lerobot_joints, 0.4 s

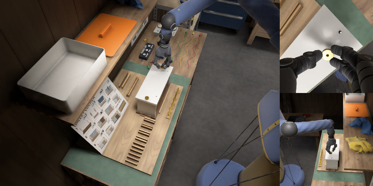R joints 114 54 -127 104 -68 9 -73, 743 -430 267, 1 2 -100, -87 -50 -2, 15, tips 0 -20 177, 15 18 178, -15 18 178. Torso joints 899. Base. Camera 660 635 1332, 14 -59 -79, -98 -21 -1
{"j1.pos": 114.0, "j2.pos": 53.6, "j3.pos": -127.5, "j4.pos": 103.6, "j5.pos": -68.3, "j6.pos": 9.2, "j7.pos": -72.5, "grip.pos": 10, "thumb_x.pos": 0.0, "thumb_y.pos": -19.6, "thumb_z.pos": 176.7, "index_x.pos": 15.2, "index_y.pos": 18.3, "index_z.pos": 178.1, "middle_x.pos": -15.2, "middle_y.pos": 18.4, "middle_z.pos": 178.1, "t1.pos": 899.1, "forward.pos": 0.0, "left.pos": 0.0, "turn_left.pos": 0.0}

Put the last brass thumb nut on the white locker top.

{"j1.pos": 114.5, "j2.pos": 56.2, "j3.pos": -129.6, "j4.pos": 100.7, "j5.pos": -68.6, "j6.pos": 9.5, "j7.pos": -83.3, "grip.pos": 0, "thumb_x.pos": 0.0, "thumb_y.pos": -9.3, "thumb_z.pos": 173.0, "index_x.pos": 15.2, "index_y.pos": 10.8, "index_z.pos": 175.6, "middle_x.pos": -15.2, "middle_y.pos": 11.3, "middle_z.pos": 175.8, "t1.pos": 899.7, "forward.pos": 0.0, "left.pos": 0.0, "turn_left.pos": 0.0}
